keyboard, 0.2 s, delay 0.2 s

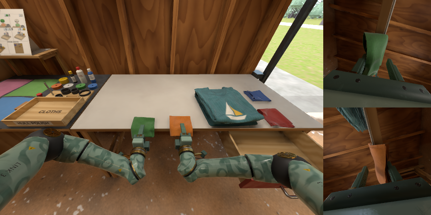R 108 489 393, 0 10 99, -1 99 -10, 53. L -100 495 386, 2 11 99, -2 -99 11, 56. Base. Head 0 40. Camera 1313, 0 65 76, 100 0 0

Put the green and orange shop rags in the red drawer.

R> r1 s1 x14 L> a1 r2 s1 x15
